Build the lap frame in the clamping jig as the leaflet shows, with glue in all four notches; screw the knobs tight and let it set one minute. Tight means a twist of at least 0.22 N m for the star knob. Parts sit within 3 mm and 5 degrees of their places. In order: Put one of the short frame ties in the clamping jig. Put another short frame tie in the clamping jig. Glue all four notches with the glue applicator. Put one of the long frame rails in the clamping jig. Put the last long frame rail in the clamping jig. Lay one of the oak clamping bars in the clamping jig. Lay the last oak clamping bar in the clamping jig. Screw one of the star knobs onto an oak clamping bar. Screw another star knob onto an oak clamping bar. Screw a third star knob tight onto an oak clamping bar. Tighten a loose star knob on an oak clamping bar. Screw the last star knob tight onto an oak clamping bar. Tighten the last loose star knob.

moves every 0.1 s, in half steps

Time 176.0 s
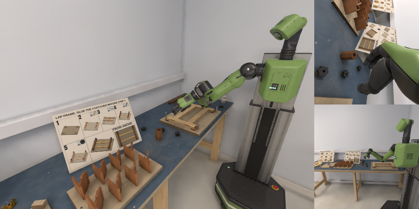C522 R531595463468579552414498449049t515515624i524579625m506579625r490540567e589596508

B500500431
B500500426
B500500422
B500500419
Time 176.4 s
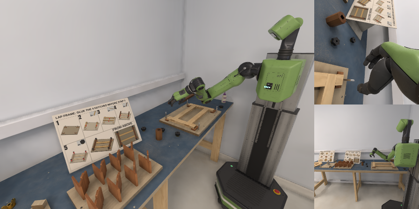C522 R532595498480579557405498469049t515515624i524579625m506579625r490540567e598596530

B500500418
B500500419
B500500422
B500500427
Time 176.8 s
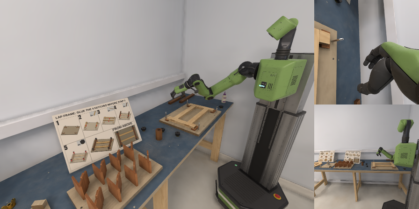C522 R540595536494579561400498492049t515515624i524579625m506579625r490540567e612596552

B500500432
B500500440
B500500448
B500500458
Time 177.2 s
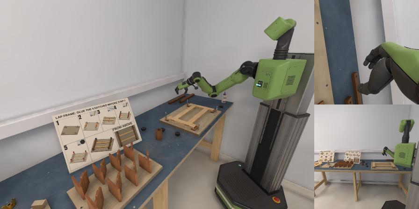C522 R553595564505579561401498510049t515515624i524579625m506579625r490540567e627596566

B500500468
R498500499 B500500479
B500500490
R500500497
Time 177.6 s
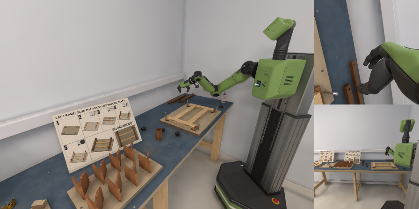C522 R559595573509579560402498517049t515515624i524579625m506579625r490540567e633596570

hold
hold
hold
R492510521501506498500
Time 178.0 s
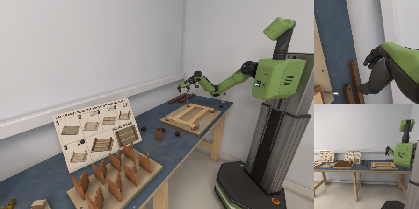C522 R559595573509580560401498517049t515515624i524579625m506579625r490540567e633596570

R482522544501512496500
R475532569501518496500
R472540587501520496500
R471546601500522497500
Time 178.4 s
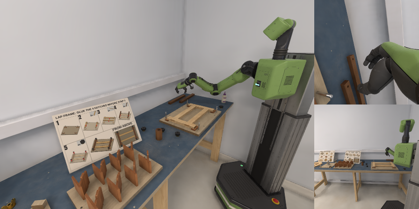C522 R555602586519579559404501529049t515515624i524579625m506579625r490540567e632593573

R471548608498524499500
R474546613497526500500
R482548617496526502500
R490550616496526505500
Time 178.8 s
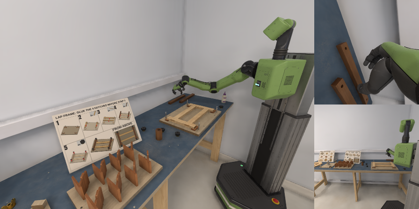C522 R551612610530580552411504546049t515515624i524579625m506579625r490540567e629588575

R498550612495524506500
R505546596496520509500
R508540576496516509500
R508530556497512508500
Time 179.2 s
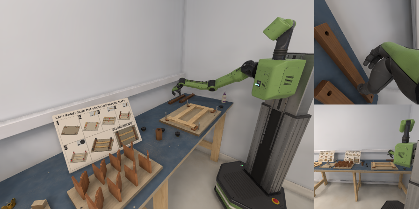C522 R552622630534583544420502560049t515515624i524579625m506579625r490540567e626584576

R505522539498508506500
R503512520
hold
hold
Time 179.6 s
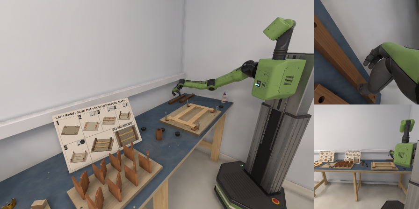C522 R552626635534585541422501563049t515515624i524579625m506579625r490540567e625583576

hold
R500500500
hold
R500510500e502512501
R500526500e502528501
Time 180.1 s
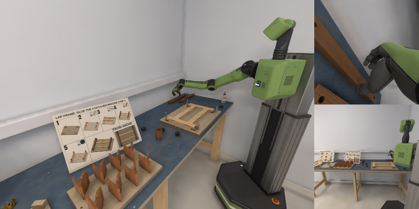C522 R552626635533585542422500562049t515515624i524579625m506579625r490540567e625584576

R500540500e500542500
R500544500e500544500
R498536499e500538500
R498520499e500522500
